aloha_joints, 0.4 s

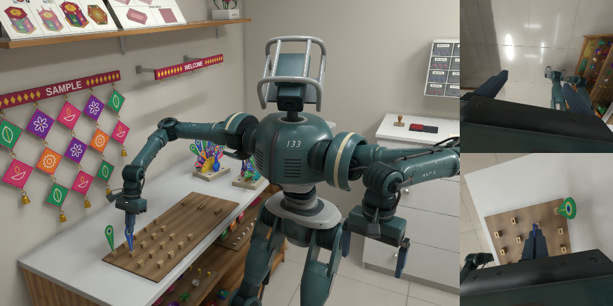R joints 85 79 -99 103 -99 62 15, 453 -421 886, 25 4 -97, 18 -98 0, 2. L joints -8 109 17 111 111 -92 26, 362 408 1081, 0 0 -100, 0 -100 0, 110. Torso joints 397. Base. Camera 1086 607 1632, -71 -60 -37, -63 77 -3
[-0.135, 1.897, 0.305, 1.939, 1.930, -1.599, 0.446, 1.00, 1.476, 1.384, -1.732, 1.795, -1.722, 1.077, 0.270, 0.02, 0.397, 0.000, 0.000, 0.000]

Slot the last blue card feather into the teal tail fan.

[-0.133, 1.896, 0.304, 1.940, 1.929, -1.600, 0.446, 1.00, 1.495, 1.393, -1.715, 1.806, -1.710, 1.110, 0.267, 0.00, 0.397, 0.000, 0.000, 0.000]
